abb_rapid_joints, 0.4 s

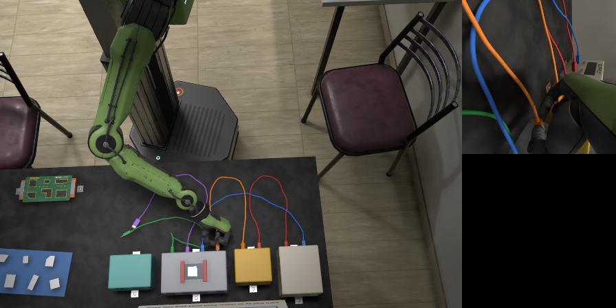R joints -28 57 80 -18 5, 347 -617 34, 13 -73 -67, 93 32 -18, 1, tips 19 36 106, 20 57 108, 6 46 62, -10 43 56. Torso joints 744. Base. Camera 473 -852 1471, -10 36 -93, 97 23 -2
MoveAbsJ [-28.3,57.0,80.5,-18.1,4.7], vmax, fine, tool0;
g_MoveTo 0.8;
Set_thumb [18.7,35.6,106.3];
Set_index [20.0,57.2,107.7];
Set_middle [6.4,45.7,62.3];
Set_ring [-10.1,42.9,55.8];
Set_torso [744.0];
Set_base [0.0,0.0,0.0];

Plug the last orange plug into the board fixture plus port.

MoveAbsJ [-27.7,56.8,78.4,-16.0,4.4], vmax, fine, tool0;
g_MoveTo 0.3;
Set_thumb [20.1,55.4,94.2];
Set_index [22.6,39.1,95.5];
Set_middle [6.4,45.6,62.4];
Set_ring [-10.0,43.5,55.2];
Set_base [0.2,0.0,0.0];
